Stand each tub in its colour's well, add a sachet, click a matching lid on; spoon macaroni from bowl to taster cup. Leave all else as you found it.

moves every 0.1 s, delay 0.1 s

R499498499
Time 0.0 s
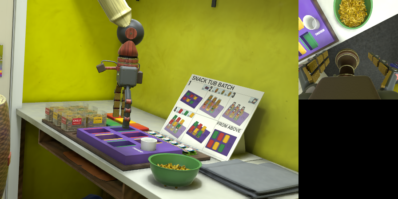C511 R489591622500600500518500402132e419444616

B502502504
B508508516
B516516532
B524524547
B530530558
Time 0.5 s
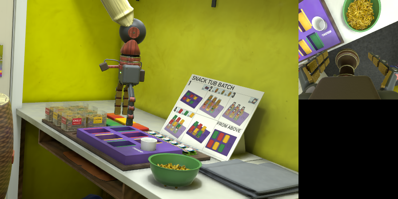C511 R491591634500600501524501403132e421444622

B534534567
R498498500 B536537571
B535537571
B533535566
B529530558
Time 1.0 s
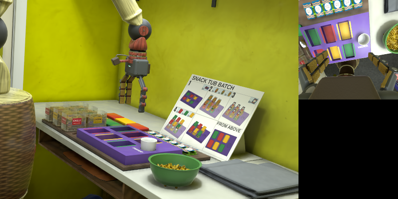C511 R494591688499600500546500411132e428444658

B523523545
B515515530
hold
hold
hold
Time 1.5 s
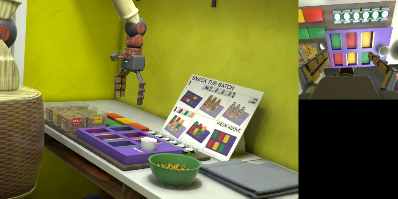C511 R490591713500600499556499417132e428443679

R493501509500500500460 B500500500
R484505522500500500460
R475509533500500500460
R469510538
R465510540501499500500
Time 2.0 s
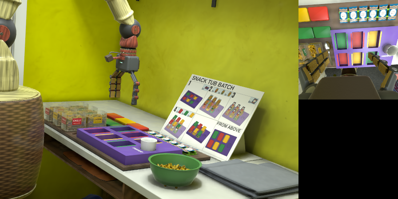C511 R483594722500600499556499417131e427444684

R464510541501499500460
R464511541501499500460
R465511542502500500460
R466511541502500501465
R468510539
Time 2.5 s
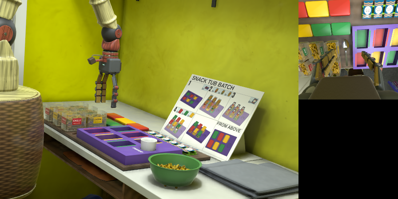C511 R465600744501600499556499417090e421448696

R474508531
R481505521
R490501510
hold
R500498499
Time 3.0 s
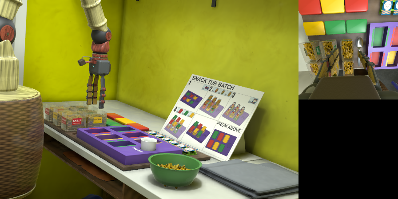C511 R455604756500600500556500417069e417451705

hold
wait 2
R499498499
R499497499
hold
hold
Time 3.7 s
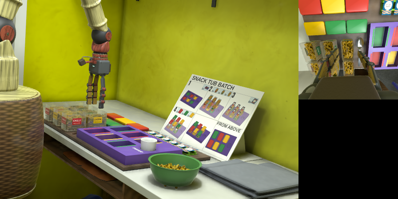C511 R455604756500600500556500417069e417451705

R500498498
hold
R500503499
R499512500500499500500
R499521500
R499525500
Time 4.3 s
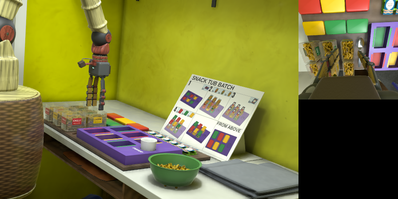C511 R455607756500600500557500418069e418452706

R499525499
R499522498
R500515498501500499472
R500507498
hold
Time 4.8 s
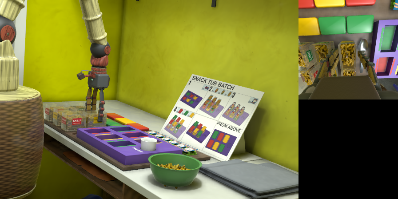C511 R455618757500600500557500418069e422459711

hold
hold
hold
hold
hold
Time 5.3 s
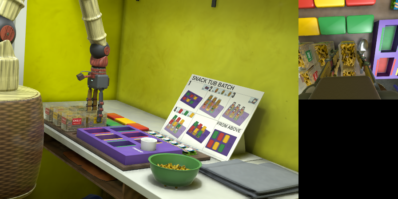C511 R455618757500600500557500418053e422460712

hold
R500487499
R500473499
R500457499
R500448498
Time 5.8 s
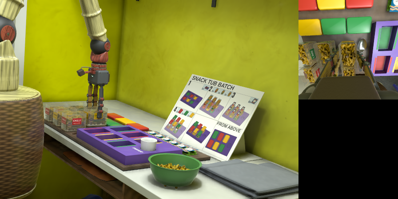C511 R455612757501600501557500418052e420457709

R502448496
R506454493
R514471484
R524486474
R532500464
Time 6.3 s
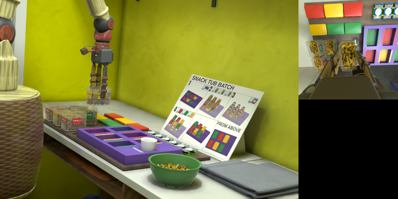C511 R459592752500600501557500418052e414444698

R536504458
R537507456
R538506456
R537507456
R538507457
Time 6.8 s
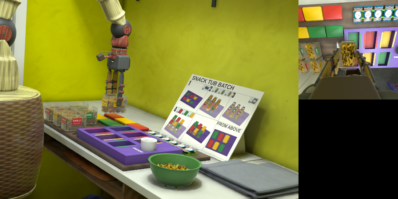C511 R478595732500600501557501418052e423445689

R538507457
R538507456
R537507456
R537507456
R537507457
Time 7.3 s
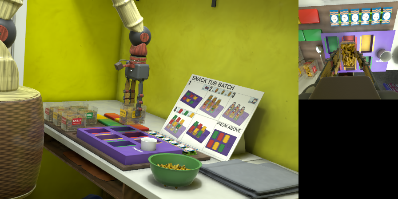C511 R497599710500600501557501418052e434449681

R535506460
R528505468
R520503477
R510501488
hold
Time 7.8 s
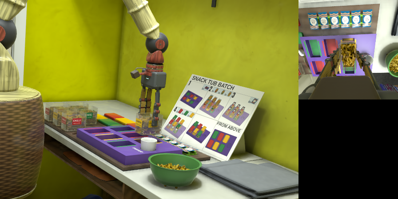C511 R511602694500600501557501418052e444454673

hold
hold
hold
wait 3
R499498501
hold
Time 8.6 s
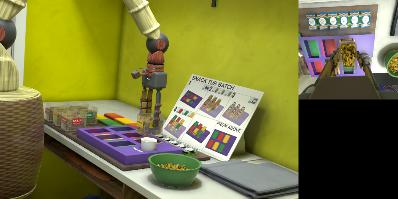C511 R512602694500600501557500418052e445454673

hold
hold
R498505500
R498512501
R498516502
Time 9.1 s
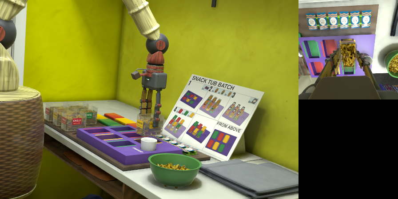C511 R511604694500600501557500418052e445454673

R499514502
R499513500
R498513499
R499513499
R499513500
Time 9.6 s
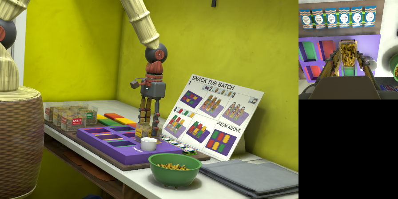C511 R511612695500600501557500418052e449459675

R499509500
hold
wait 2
R499499500500500500517
hold
hold
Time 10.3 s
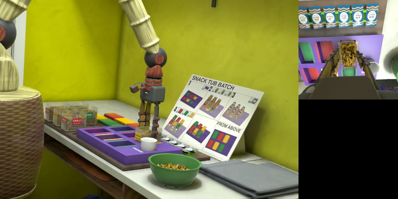C511 R511615695500600500557500418052e451462676

hold
hold
hold
hold
hold
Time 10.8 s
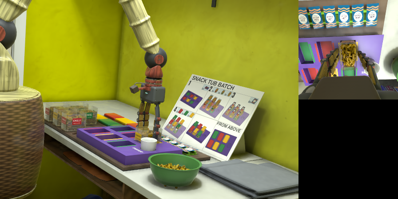C511 R511616695500600500557500418069e451462676

R499497499
R499487499
R499475500
R496463502
R491460505
R481469513
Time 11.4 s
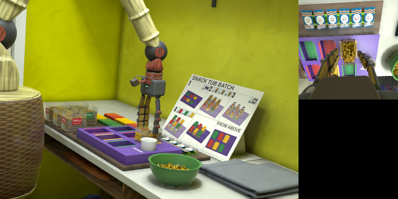C511 R511607695500600501557500418069e447456674

R470484522
R460496530
R456499533
R453501534
R453501534
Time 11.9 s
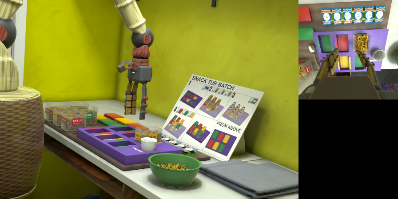C511 R496600706501600500557500418069e435449678

R453501533
R453501533
R453501533
R453501534
R454501534
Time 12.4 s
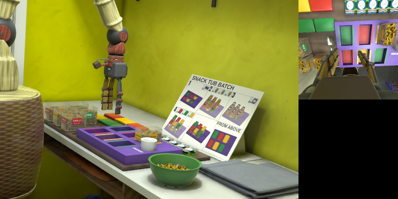C511 R472601724501600500557499418069e423446687

R454502533
R454502533
R454501533
R454501533
R454501533
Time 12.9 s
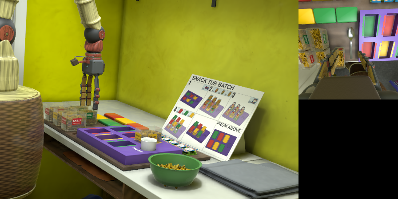C511 R449602742501600499557499418069e412445696

R455501533
R457500531
R466500525
R476500518
R487499509
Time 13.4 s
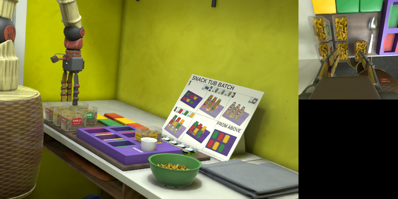C511 R427603758501600499557499418069e402447704

hold
hold
hold
hold
hold
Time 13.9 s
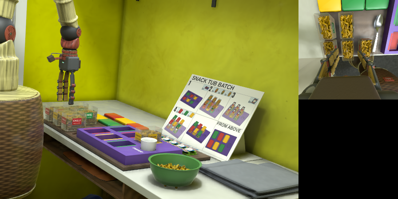C511 R424603760500600500557500418069e400447705

hold
R501498498
hold
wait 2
R498508499
R497517500500501500500
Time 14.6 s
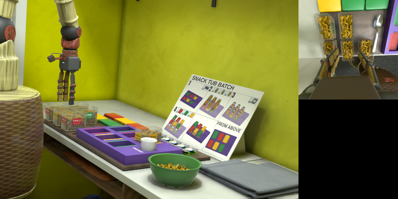C511 R424603760500600500557500418069e401447705

R498525499
R499525500
R499524498
R499519499501500500472
R500511498
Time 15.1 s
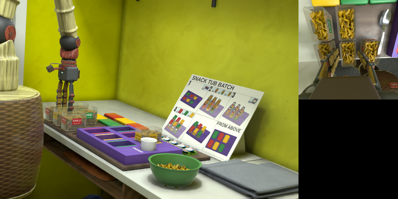C511 R423615760500600500556500417069e403454713

R500504498
hold
hold
hold
hold
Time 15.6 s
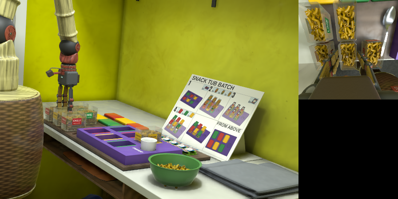C511 R424618760500600500556500417056e404456715

hold
hold
R500487499
R500474499
R500458499
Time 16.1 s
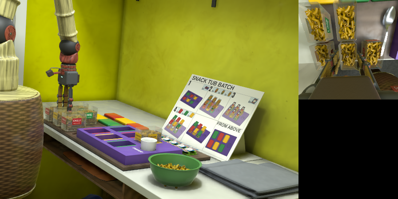C511 R423617760500600500556500417052e404456714

R500450498
R502447497
R505453493
R513469483
R521484472
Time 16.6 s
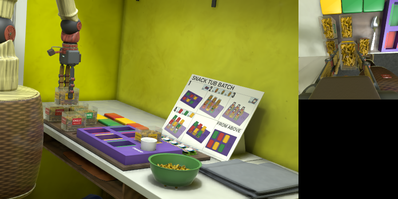C511 R424595759500600501556501417052e398442699

R529496462
R533500457
R535502454e516497486
R535503455
R534505454
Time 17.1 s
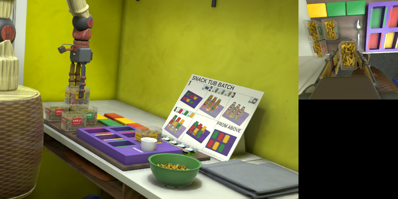C511 R439592741499600501556502417052e403439688

R534507455
R535508455
R535509455
R535511455
R534511455
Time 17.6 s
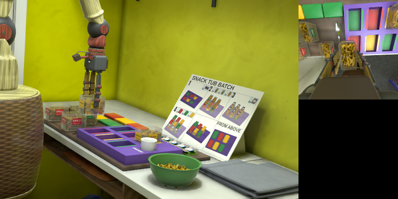C511 R456596719499600501556502417052e412439681

R533511457
R531510459
R526508467
R519505476
R509502487499499499500
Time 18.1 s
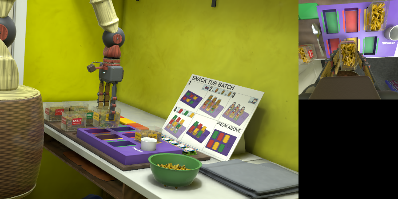C511 R472602699499600502556502417052e424443674

hold
hold
hold
R500505501
R500512502
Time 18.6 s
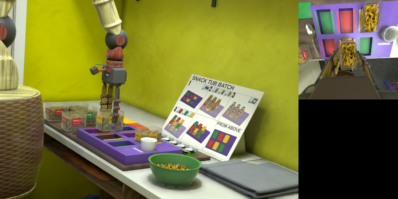C511 R475603696500600500557500418052e425443673

R500515502
R500514502500500499500
R499513501
R498513500
R499513499
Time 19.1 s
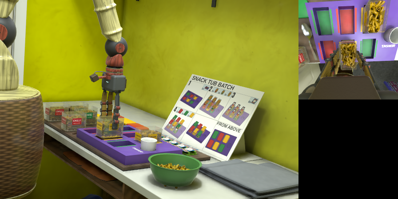C511 R475610697500600500557500418052e430448676

R500514499
R499509499
hold
hold
hold
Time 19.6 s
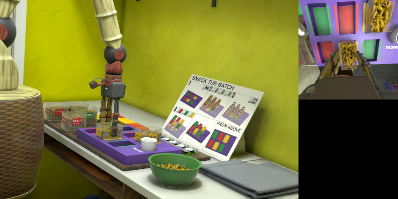C511 R475615697500600500557500418052e434451678

R500500499500500500517
hold
hold
R499499499
hold
hold
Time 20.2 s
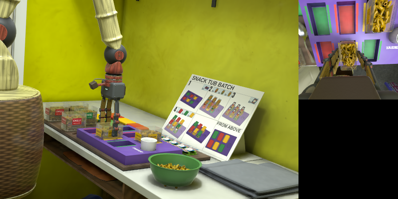C511 R475616697500600500557500418064e434452678

hold
hold
R500493499
R500482499
R499469501
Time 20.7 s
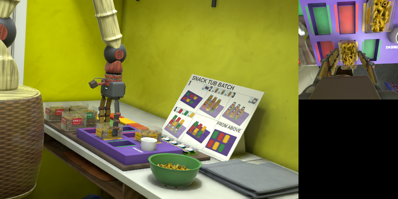C511 R475614697500600500557500418069e433451678

R496461503
R490465510
R482477520
R473491530
R467499538
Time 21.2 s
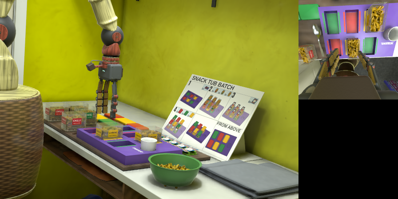C511 R470600703501600500557500418069e421442675

R464502542
R462503542
R462503541
R462504541
R464504541
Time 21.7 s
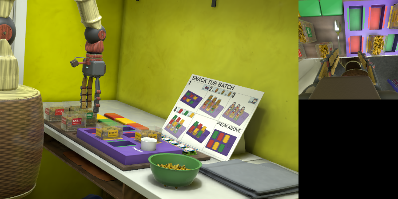C511 R452601724501600499557498418069e413442685

R465503540
R469502535
R476502526
R485501516
hold
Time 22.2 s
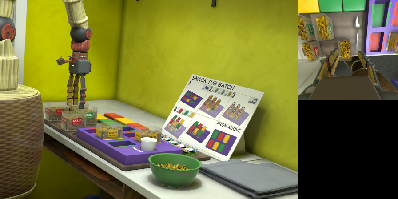C511 R437603742501600499557498418069e407444696

hold
R500499498501500501500
hold
hold
hold
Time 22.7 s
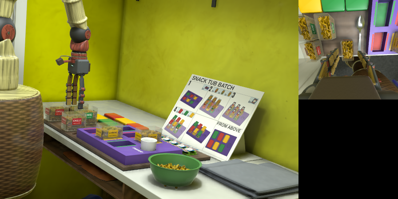C511 R436603743500600500557500418069e406444697

R499508499
R498517500
R498525500
R499525500
R499523499
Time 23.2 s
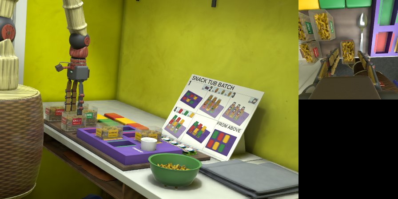C511 R435611743500600500557500418069e409448701

R499519498501500500472
R500510499
R500504499
R500499499
hold
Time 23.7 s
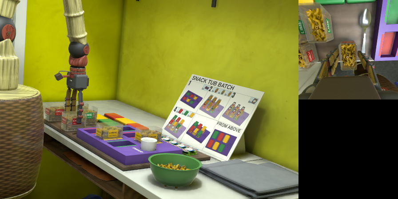C511 R435618743500600501557500418067e412454706

hold
hold
hold
hold
R500487499
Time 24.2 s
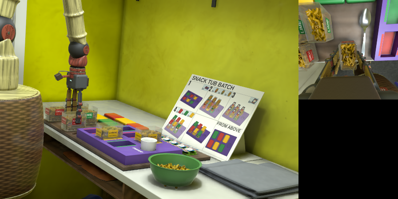C511 R435618743500600501557500418052e412454706

R500475498
R503464495
R507463489
R518471480
R527483470
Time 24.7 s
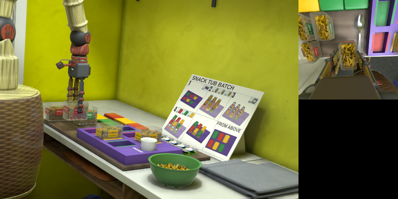C511 R437605741500600501557501418052e408446698

R535493463
R537496460
R536499459
R534499461
R528499468
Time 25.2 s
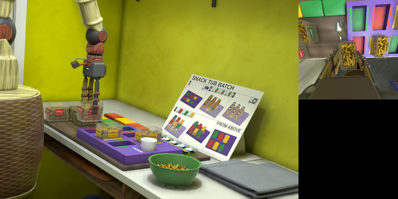C511 R455602722499600502557502418052e414443686

R520499477
R510499488
hold
R500499499
hold
